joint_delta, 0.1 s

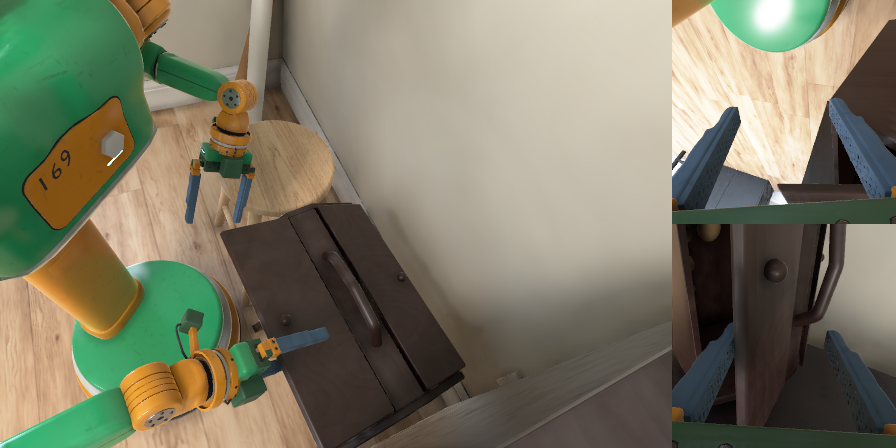R joints 21 42 -57 108 -148 29 -81, 399 -20 623, 55 62 -56, 36 43 83, 74. L joints -45 21 19 129 60 -89 -45, 143 156 570, 0 -54 -84, 69 61 -39, 80. Torso joints 589. Camera 428 -179 1245, -9 52 -85, 93 36 12

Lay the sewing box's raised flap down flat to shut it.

R473487453373514299448506 L500500500500500500500499
